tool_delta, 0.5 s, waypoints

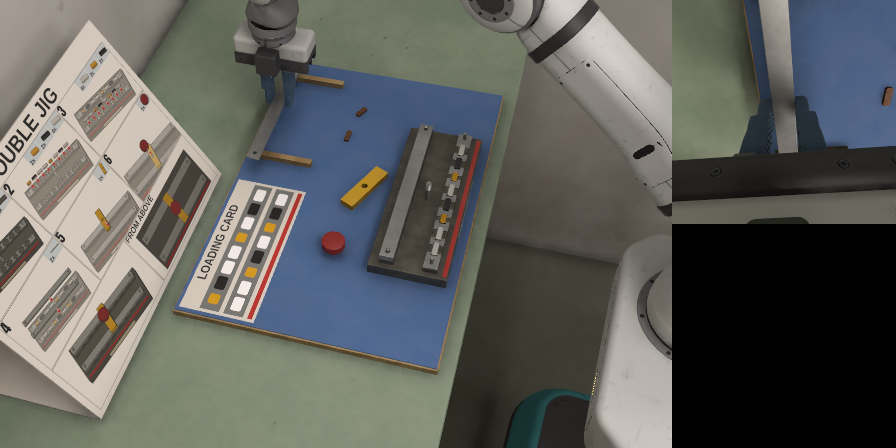R -115 930 1018, -1 100 1, 96 1 -27, 19. Camera 991, -2 77 63, 100 3 0

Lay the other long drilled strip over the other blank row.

R429668474500500500481
